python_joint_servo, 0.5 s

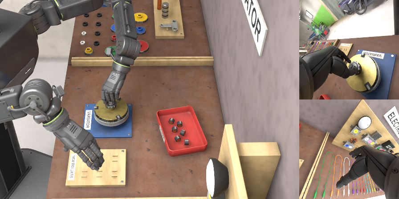R joints 141 54 -120 90 99 -71 32, 561 -307 342, 0 0 -100, 100 0 0, 81, tips 13 -10 103, 18 89 104, 3 90 105, -11 90 102, -24 88 86. L joints 105 51 -110 113 125 -53 -53, 423 104 113, 0 0 -100, 18 98 0, 12, tips 21 -24 103, 13 -58 105, 6 -38 54, -8 -36 47, -18 -35 43. Torso joints 634. Base. Camera 980 -905 1235, -27 66 -70, 92 39 1
right.servo_j([2.460, 0.941, -2.099, 1.568, 1.721, -1.246, 0.565])
right.gripper.move(0.081)
right.move_thumb(0.013, -0.010, 0.103)
right.move_index(0.018, 0.089, 0.104)
right.move_middle(0.003, 0.090, 0.105)
right.move_ring(-0.011, 0.090, 0.102)
right.move_little(-0.024, 0.088, 0.086)
left.servo_j([1.839, 0.885, -1.912, 1.966, 2.187, -0.931, -0.922])
left.gripper.move(0.012)
left.move_thumb(0.021, -0.024, 0.103)
left.move_index(0.013, -0.058, 0.105)
left.move_middle(0.006, -0.038, 0.054)
left.move_ring(-0.008, -0.036, 0.047)
left.move_little(-0.018, -0.035, 0.043)
torso.move(0.634)
base.move(0.000, 0.000, 0.000)

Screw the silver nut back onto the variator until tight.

right.servo_j([2.461, 0.940, -2.098, 1.566, 1.722, -1.247, 0.564])
left.servo_j([1.969, 0.884, -1.830, 1.936, 2.300, -1.075, -0.868])
left.gripper.move(0.029)
left.move_thumb(0.013, -0.011, 0.104)
left.move_index(0.013, -0.067, 0.105)
left.move_middle(0.005, -0.036, 0.062)
left.move_ring(-0.008, -0.034, 0.053)
left.move_little(-0.018, -0.033, 0.048)
